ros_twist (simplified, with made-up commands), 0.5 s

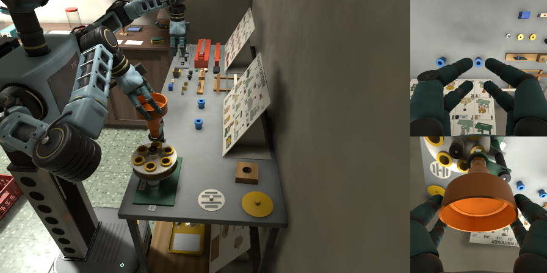R 378 -53 1171, 42 17 -89, -38 92 0, 90, tips 19 -53 131, 19 53 131, -19 53 131, -19 -53 131. L 406 400 1146, 0 -1 -100, 1 100 -1, 15, tips 19 16 131, 19 -15 131, -19 -15 131, -19 15 131. Base. Camera 588 -749 1631, -5 77 -64, 100 6 0

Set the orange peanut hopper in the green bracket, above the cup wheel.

right_twist: {linear: {x: 0.000, y: -0.001, z: -0.023}, angular: {x: 0.00, y: 0.00, z: 0.00}}
right_gripper: {position: 0.075}
right_thumb: {thumb_x: 0.000, thumb_y: 0.000, thumb_z: 0.000}
right_index: {index_x: 0.000, index_y: 0.000, index_z: 0.000}
right_middle: {middle_x: 0.000, middle_y: 0.000, middle_z: 0.000}
right_ring: {ring_x: 0.000, ring_y: 0.000, ring_z: 0.000}
left_twist: {linear: {x: 0.000, y: 0.000, z: 0.000}, angular: {x: 0.00, y: 0.00, z: 0.00}}
left_gripper: {position: 0.015}
left_thumb: {thumb_x: 0.000, thumb_y: 0.000, thumb_z: 0.000}
left_index: {index_x: 0.000, index_y: 0.000, index_z: 0.000}
left_middle: {middle_x: 0.000, middle_y: 0.000, middle_z: 0.000}
left_ring: {ring_x: 0.000, ring_y: 0.000, ring_z: 0.000}
cmd_vel: {linear: {x: 0.000, y: 0.000}, angular: {z: 0.000}}
